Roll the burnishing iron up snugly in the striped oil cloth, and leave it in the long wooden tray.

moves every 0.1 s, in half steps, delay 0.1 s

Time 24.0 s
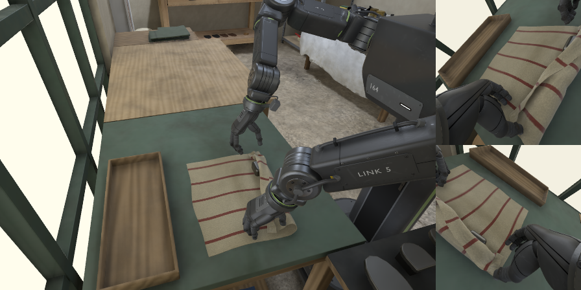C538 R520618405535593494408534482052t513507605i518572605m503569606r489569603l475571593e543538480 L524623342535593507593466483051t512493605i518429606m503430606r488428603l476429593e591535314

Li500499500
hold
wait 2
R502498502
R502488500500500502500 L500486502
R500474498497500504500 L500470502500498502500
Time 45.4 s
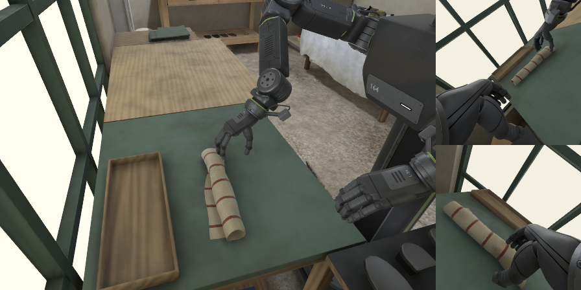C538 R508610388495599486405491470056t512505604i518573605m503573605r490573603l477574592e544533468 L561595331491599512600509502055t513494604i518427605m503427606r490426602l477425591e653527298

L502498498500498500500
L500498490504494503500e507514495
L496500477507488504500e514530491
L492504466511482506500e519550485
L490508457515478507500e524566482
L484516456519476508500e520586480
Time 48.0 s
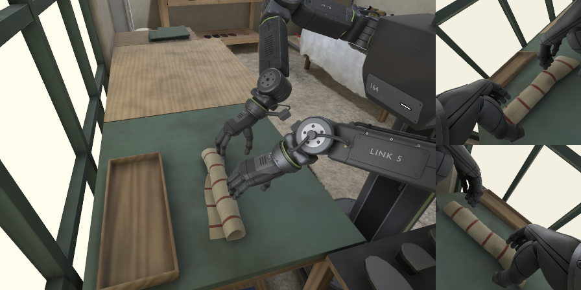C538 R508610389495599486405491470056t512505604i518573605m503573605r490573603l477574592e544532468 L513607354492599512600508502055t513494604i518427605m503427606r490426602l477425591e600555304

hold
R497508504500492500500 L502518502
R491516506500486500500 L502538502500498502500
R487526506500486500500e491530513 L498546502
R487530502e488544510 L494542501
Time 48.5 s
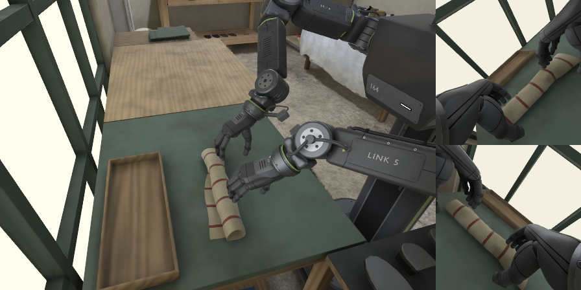C538 R507612389496599485406491466056t512505604i518573605m503573605r490573603l477574592e544533468 L513611355491599512600509502055t513494604i518427605m503427606r490426602l477425591e600556304

R486530499e489544504 L486534497
R482526498 L482528498
R478522498 L478524498
R476520497 L478520498
R476518497 L476518495
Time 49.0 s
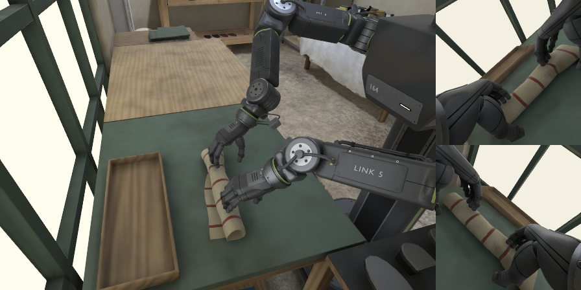C538 R503618388496599485407491464055t512505604i518573605m503573605r490573603l477574592e542540469 L509618354491599512600509503055t513494604i518427605m503427605r490426602l477425591e597560305

R476520497 L476518495
R476526497r499501499 L476520495
R476530497 L476520497
R480534498i499500500r499501500 L478522498
R486536499m499498502 L482522498i500501500m501501500e487504512
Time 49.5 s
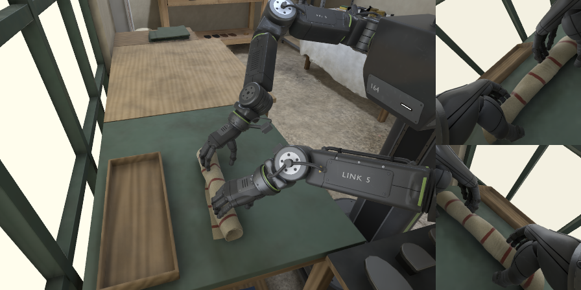C538 R497620387494599485408489464059t512505604i518577605m504576604r490575602l477574592e541543467 L504622353491599512600509503056t513494604i518426605m503426605r490426602l477425591e594562308

R492526500i499496501m500497502 L490512500
Rm500499500 L498502500
Ri500497500
Ri500497500 L502498500m499500500
hold
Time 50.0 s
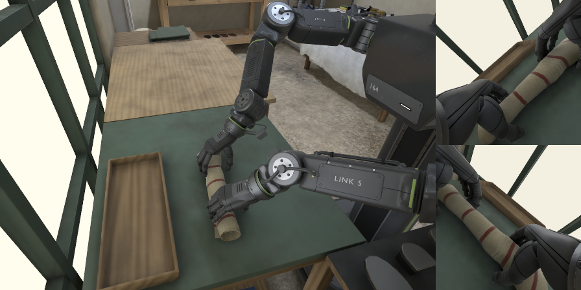C538 R495624387496599485407491464056t512505604i517574605m503573605r489574602l477574592e541546465 L502624352491599512600509503055t513494604i518427605m504427605r490426602l477425591e592563310

hold
hold
Ri501498500
R498490502 L498490502
R488474500 L488474500
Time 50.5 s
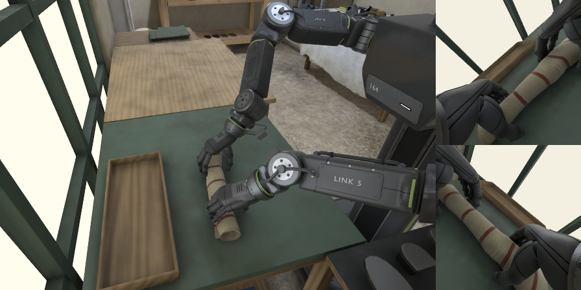C538 R495624387496599485407491464055t512505604i518573605m503573605r489574602l477574592e541546465 L502624352491599512600509503055t513494604i518427605m503427605r490426602l477425591e592563310

R488456498i500498500 L486454499
R496440499i499500500 L496440501
R519440506i500501500 L519442506
R545454511i500502500 L547456511
R555480513 L557480511
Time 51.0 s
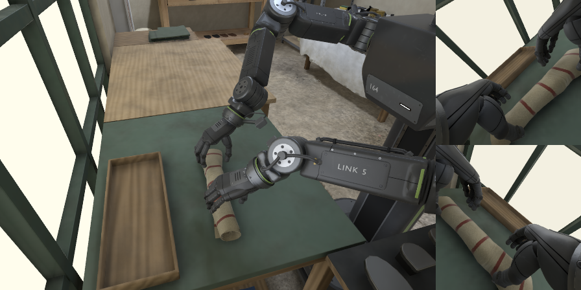C538 R495615387496599485407491464055t512505604i518572605m503573605r489574602l477574592e542541466 L502614352491599512600509503055t513494604i518427605m503427605r490426602l477425591e592559309

R545504509 L547504509
R524522505 L521522506e505504497
R500528502 L498528502
R484526499 L484526499
R478522498 L478522496
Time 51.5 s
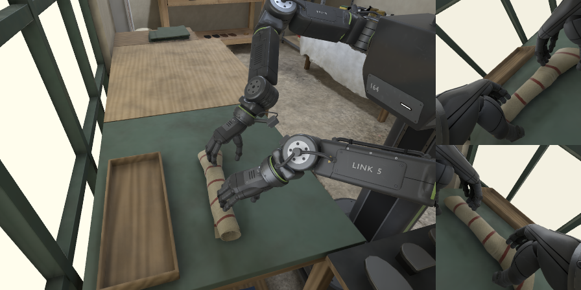C538 R501616388496599485407491464055t512505604i518573605m503573605r489574602l477574592e542540469 L508616354491599512600509503055t513494604i518427605m503427605r490426602l477425591e596558306

R478518496 L478518496
R478518496 L478516498
R476518497 L478516498
R476522497 L476516495
R478526498m500501501e496534489 L476518495
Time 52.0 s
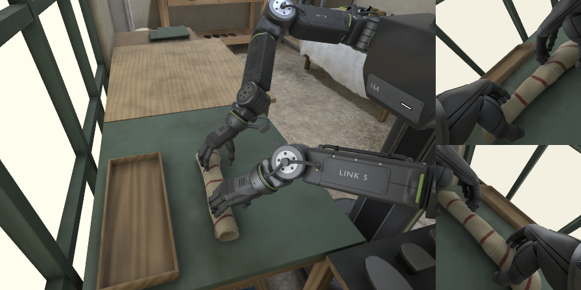C538 R496620387496599485407490464056t512505604i518573605m504573604r489574602l477574592e541543466 L503620353491599512600509503055t513494604i518427605m503427605r490426602l477425591e593561309

R482530498e496538491 L480522496
R488528500i499497500r500499500e497532493 L486518499
Ri499496500m500498501e499520496 L494510501
hold
Ri500497500
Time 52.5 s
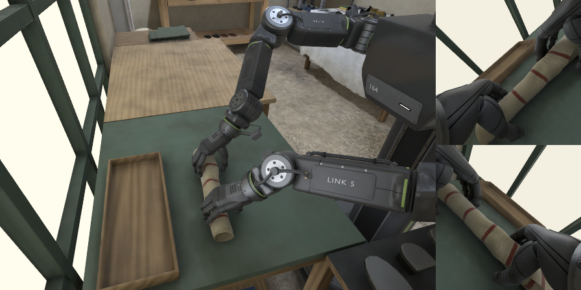C538 R492624386496599485407491464056t512505604i517574605m504574605r489574602l477574592e541549465 L499624352491599512600509503055t513494604i518426605m503427605r490426602l477425591e590563311

Ri500497501 Li500501500
hold
hold
Rt500507501i500493500m500494500r500495500l500496500 L500498502t500494500i500506500m500506500r500505500l500506500
R500500502t500512501i500490500m500489500r500489500l500490500 L500498502t500488500i500512500m500511500r500511500l500512500
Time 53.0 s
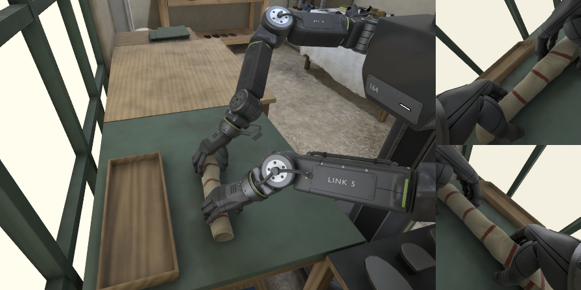C538 R492624386496599485407491464055t512505604i517573606m504573606r489574602l477574592e541549465 L499624352491599512600509503055t513494604i518426605m503427605r490426602l477425592e590563311

Rt500512500i500490500m500488500r500488500 L498498502t500488500i500512500m500512500r500512500l500512500
R498500502t500510500i500489500m500487500r500488500 Lt500489500i500512500m500512500r500512500l500512500
R498500500t500510499i500487499m500488499r500488500l499494499 L498500500t500490500i500512500m500512500r500512500
R498500500t500510499i500492499m500494499r500494500l499490500 Lt500491500i500508500m500506500r500506500
Rt500500499i500496499m500497499r500494500 L498500500t500501499i500505499m501507499r500506500l500504500
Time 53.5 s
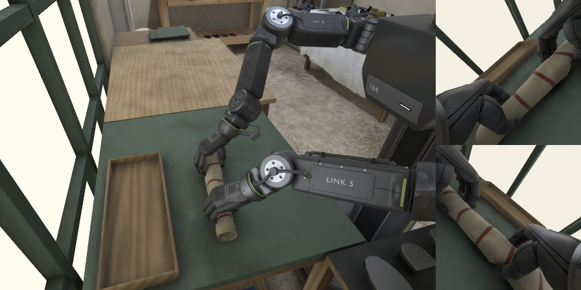C538 R491624386496599485407491464032t513516605i517561606m503559606r489556603l477561592e541549464 L498624352491599512600509503031t513484605i518440606m503441606r489443603l477442592e590563312

R500500502t501517496i500488497m500493497r500495499l500493500 Lt501482495i499512497m501508497r500507499l500506500
R498500502t503533488i500480494m500488496 L498502502t502466487i499520493m501512495l500506500
R498500502t505543480i499475491m500486494 Lt504454479i499525490m500514494
Rr501493497 L500500502r501508497
hold
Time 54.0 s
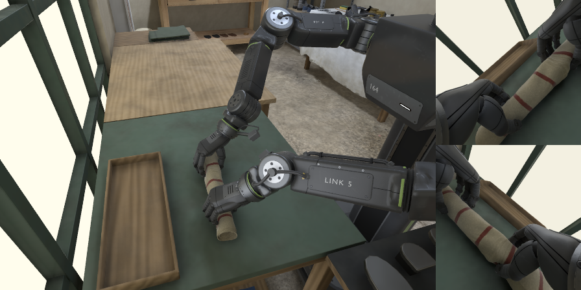C538 R491625386496599485407491464029t514518604i516560606m503558606r489555603l477553592e541550464 L498624352491599512600509503028t514484605i517442605m503444606r489446603l476448592e589563312

Ri501474491m501485495
Rt504542480i502473491r501493498l500498500 Li500525491m502514495l501502500
Rm502484494 Lr501507498
R502496500i499472490m502483494 L502496500t503457480r501506498
R504480499t502543479i496471489l500498500 L502480500t503457481l501502499
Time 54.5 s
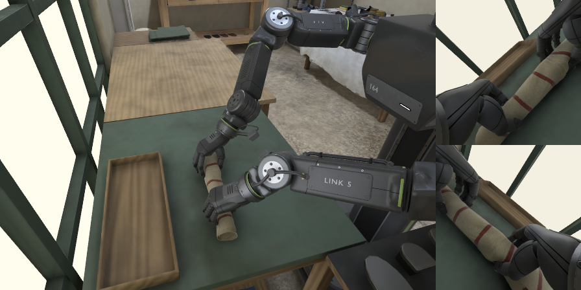C538 R490625386496599485407491464029t517518604i521561606m504558606r489555602l477551592e541550464 L498624351491599512600509502027t514483605i512443605m503445606r489447602l476449592e589563312

R502460498 L500460500t503458482i504523492
R494434497499500504500i504473490 L494432497499498504500t503460483i504522492e498464498
R483416493498498508500t502542480 L487414493498496510500t502461484i504521493m501513495r500505498l500502500
R461416480497494518500 L467414481496494520500t502462485
R439430468493492525500i504474491e498510477 L449428472495492526500t501463486i502520493m500512495
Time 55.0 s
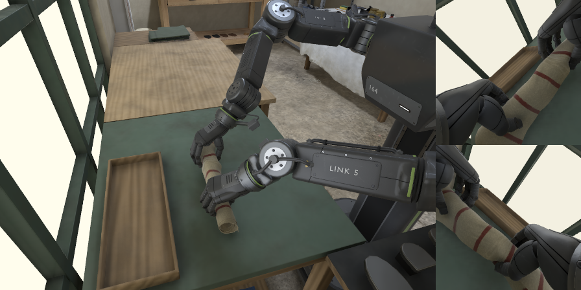C538 R488613385493599485408488463028t516518604i513559606m503558606r489555603l477549592e541545465 L496614350488599511599512503027t516484605i515443606m504445606r489447602l477449592e590558311

R432452462493492527500t502541481e498526469 L443450466493490527500t501464487m500512496
R439468468493492523500e498530469 L449466472493490525500t501465488i501519494m500511496r501504499l501502500
R463482480497494518500t501541482 L469480484
Rt500540483i495475491 L485488495498496510500t500466488i501518494
R500494498t500539483i495476491m498485494 L498492502t500466489
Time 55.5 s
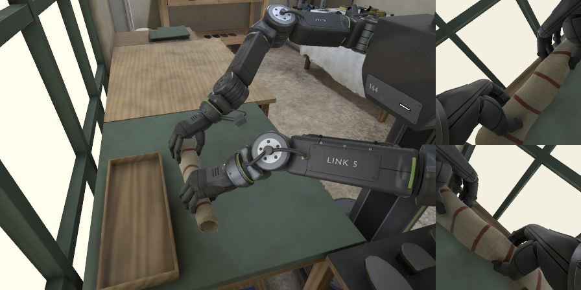C538 R475605378478596481413472459028t518517605i522559606m506557607r489554602l477549592e541547460 L485605344472596506596527508027t516485605i518444606m503446606r490448602l477450592e589556313

Rt500538484 Lt500467490i499517495
Rt500537485i500477492 L504496503500500502500
L502498502t500468490i499516495m501509497
Rt501536486 Ll500502499
Rr501495498 Lt500470491r500503499
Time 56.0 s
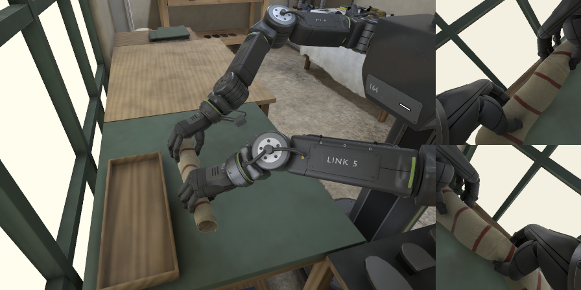C538 R475605378477595480414471458028t516518605i517559606m503557607r489554602l477549592e541547460 L485604344471595506595529508027t515484605i517444606m503446606r490448602l477450592e588557313

Rt500536486 Lt500471492i500515495m500509497
Ri499478493m501486495r501496499
hold
Rt500536487
Rt500535487l500499500 L504496503
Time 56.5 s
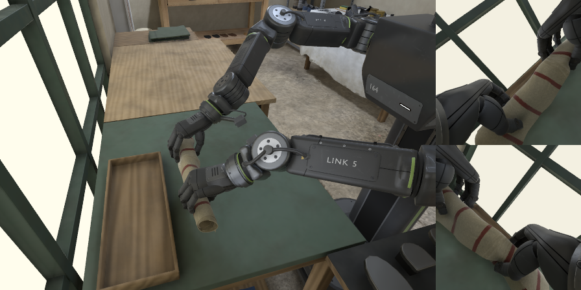C538 R475605378477595480414471458028t516518605i517559606m502557607r489554602l477549592e541547460 L484605344471595506595529508027t515485605i517444606m503446606r490448602l476450592e588557313

hold
Rt500534488 Lt500471492
Rt500533488i501479493 B502500500
Rt500533489m501487495 B511500500
Ri500480494 B523500500
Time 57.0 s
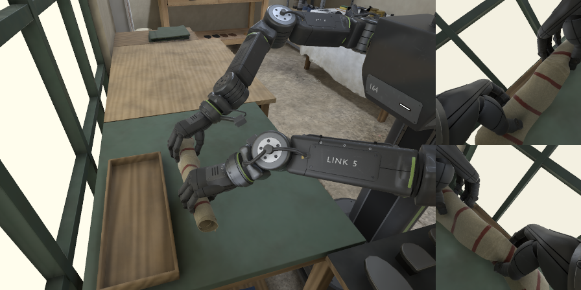C538 R475605378477595480414471458028t516517605i517559606m502557607r489554602l477548592e541547460 L484604344470595506595529508027t515485605i517444606m503446606r490448602l476450592e588557313

Rt499533489 B533500500
B538500500
Rt499532489 B537500500
B529500500
B517500500
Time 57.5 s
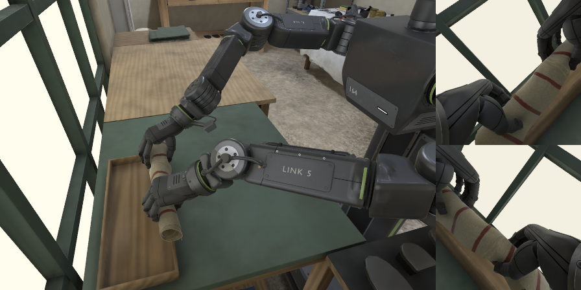C538 R456606373478595480414471458028t516517605i517559606m502557607r490553602l477548592e525547456 L466605339471596506596528508027t515485605i517444606m503446606r490448602l476450592e572557309

hold
hold
hold
hold
hold
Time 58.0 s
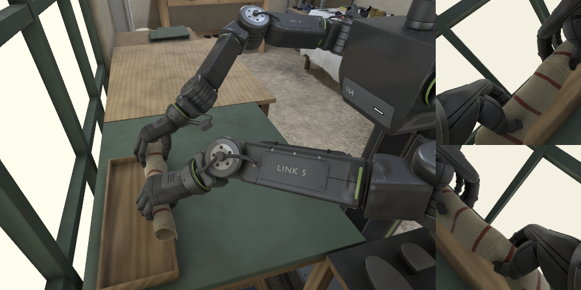C538 R455604373477595480414471458028t516517605i517559606m502557607r490553602l477548592e521547455 L465604339470595506595529508027t515485605i517444606m503446606r490448602l476450592e568557308

hold
hold
hold
R480502496500500502500 L480502496500500502500
R455510489497500504500 L453508489499500504500
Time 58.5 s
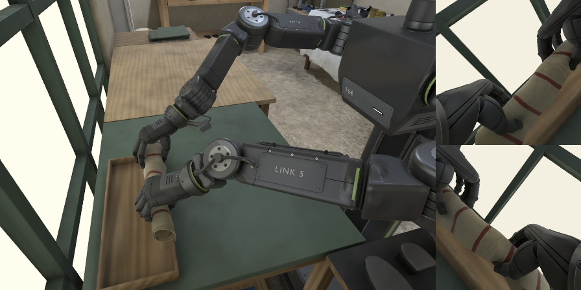C538 R455604373477595480414471458028t516517605i517559606m502557607r490553602l477548592e521547455 L464604339470595506595529508027t515485605i517444606m503446606r490448602l476451592e568557308

R430516482497498506500 L430516482498498508500
R425520479496500507500 L424520481498498510500
R440532484 L440532486
R465546491 L463546493
R492552498e518568461 L490550500500500502500
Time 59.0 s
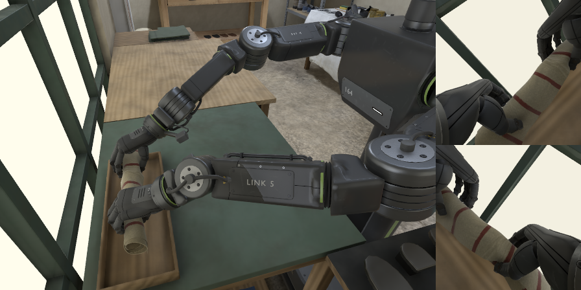C538 R441609369475594479415468458028t516517605i517558606m502557607r490553602l477548592e523557442 L451609335467594505594532508027t515485605i517444606m503446606r490448602l476451592e560561317

R513550505500500500500e507552495 L509548504500500500500
R527542509500500498500 L523540509500500498500
R533534511501500496500 L530532512501500496500
R535526511501500494500 L532524512501500494500e508506489
R535518511501500494500 L533518510i500514496e509500487
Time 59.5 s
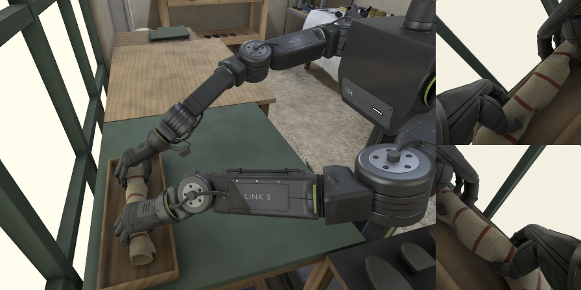C538 R442619369475594479415468458028t516517605i517558606m502557607r489553602l477548592e524566441 L451619335468595505594532508027t515485605i517444606m503447606r490448602l476451592e559567319

R527510509 L523510509501500496500e503500494
hold
Rt500531490
Lt500472493
hold
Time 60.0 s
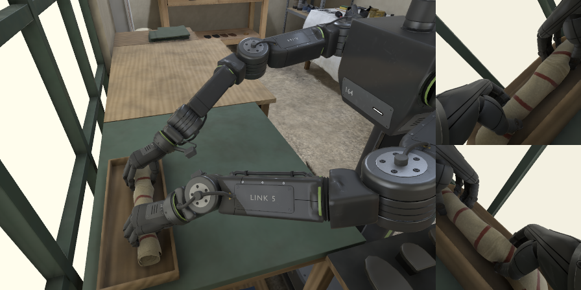C538 R446622371477595479414470458028t516517605i517559606m502557607r489553602l477548592e523566445 L455622337470595506595529508027t515485605i517444606m503446606r490448602l476451592e561567317

Ri500481494m501488495 L504498503t499473493i500513496m500507497r500502499
Rt498521494i500489496m501494497r500502500l499506501 Lt499481496i500506498m500501499r500497500l500496501
Rt497503499i500503499m501506499r500511500l498515502 L504496503t498497499i500493500m500490500r500487501l499487502
R506496501t496490500i500513499m501514499r500516500l500522500 Lt498508499i500485499m501486499r500483500l501477500
R504494503t496487499i500513499m500515498r500514500 L504494503t498511499i500485499m501484499l501484500
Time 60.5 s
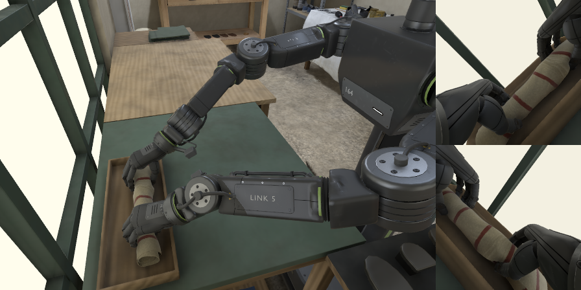C538 R446622370478595479414471458031t515518605i517562606m503560606r489559603l475558594e523566445 L455622337470595506595529508031t514484605i517440606m503441606r489441603l475442594e561567317

R504492503t497486499i500512499r500511500l501511498 Lt498511499i500488499m500488499r500490499l501490499
Rt499494499i500505499m500505499l501506499 L504496503t499505500i500495500m500494500l501494499
R504494503t500499500i500501500m500501500 L504496503i500499500
Ri500499501 L504494503
R504494503 Li500501500r500499500
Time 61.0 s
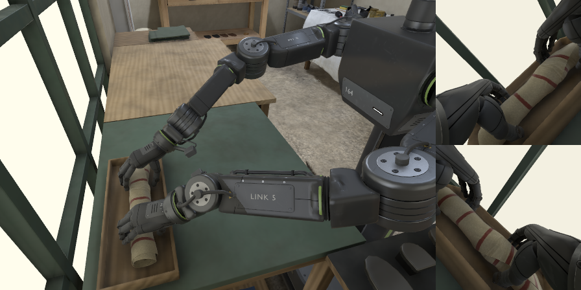C538 R446621370478595479414471458056t512505604i517574605m503573605r489573603l476574592e523565445 L455621337470595506595529508055t512495604i517426605m503427605r489428602l477426592e561566317

R506492503i500499500 L504490503
R507472504 L506472503
R511446506 L510446502
R520418514500500498500 L522420502500500498500
R534404523501500496500 L539404499e528444463
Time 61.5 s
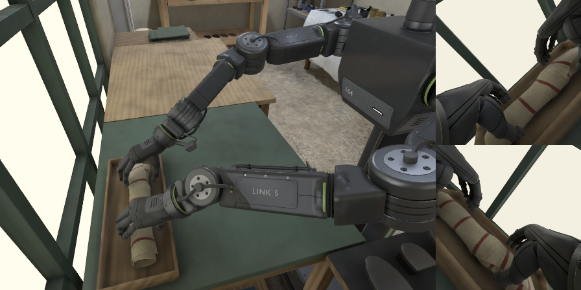C538 R446617371478595479414471458055t512506604i517573605m503573605r489573603l477574592e522563447 L456617337470595506595529508055t512494605i517427605m503427605r489427602l477426592e562564315

R553408543504500493500 L564408494501500494500
R568422560504500491500 L588422487504500491500
R578434570503500486500 L602434481505500487500
R579442573503500486500 L604442480505500485500
R571452565503500486500 L593452482503500486500
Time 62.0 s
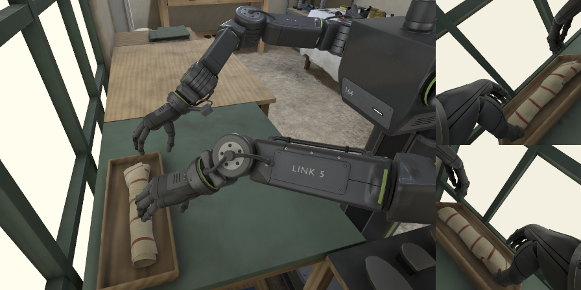C538 R459598381483597481412476458055t512506604i517573605m503573605r489573603l477574592e520548464 L472598334475597508597524509055t512494605i517427605m503427605r489427602l477426592e573554304

R559462554504498489500 L578462487502502488500
R538476534 L549476491
R519490518
R507498507501500496500 L508496500
R502500502
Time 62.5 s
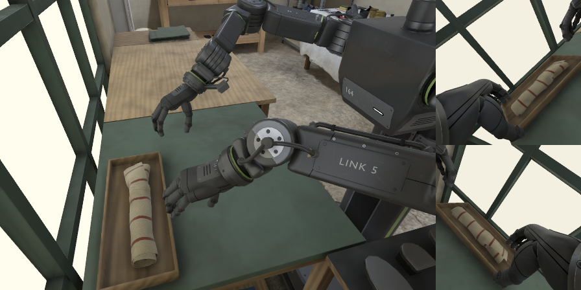C538 R468592390488598482412482457055t512506604i517573605m503573605r489573603l477574592e522542477 L484592332481598509598518509055t512494605i517427605m503427605r489427602l477426592e583550297

hold
hold
hold
hold
hold
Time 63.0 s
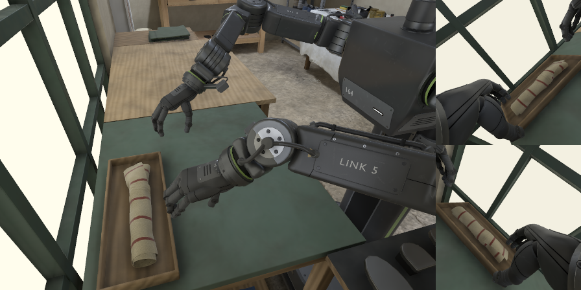C538 R468592390489598483411483457055t512506604i517573605m503573605r489573603l477574592e522541477 L484592332482598509598518509055t512494605i517427605m503427605r489427602l477426592e584550296

hold
hold
hold
hold
hold
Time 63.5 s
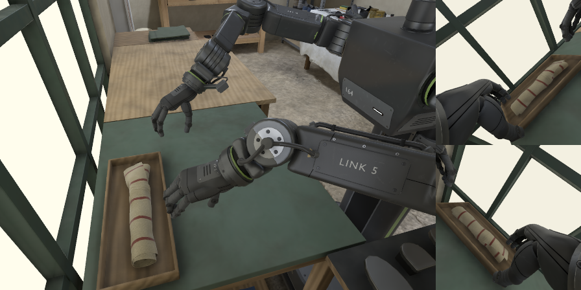C538 R468592390489598483411483457055t512506604i517573605m503573605r489573603l477574592e522541477 L484592332482598509598518509055t512494605i517427605m503427605r489427602l477426592e584550296

done
